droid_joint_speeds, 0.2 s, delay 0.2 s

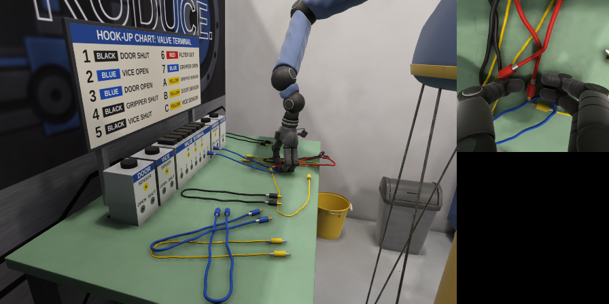R joints 73 68 -123 124 -50 -39 32, 430 -430 855, 10 -9 -99, -24 96 -11, 27, tips 0 -26 159, 15 24 159, -15 24 160. Torso joints 940. Base. Camera 673 596 1287, -3 -94 -33, -100 3 0

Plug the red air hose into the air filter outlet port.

[0.00, 0.00, 0.00, 0.00, 0.00, 0.00, 0.00, 0.88, 0.000, 0.015, 0.000, 0.000, -0.020, -0.005, 0.000, -0.015, 0.000, 0.000, 0.000, 0.000, 0.00]
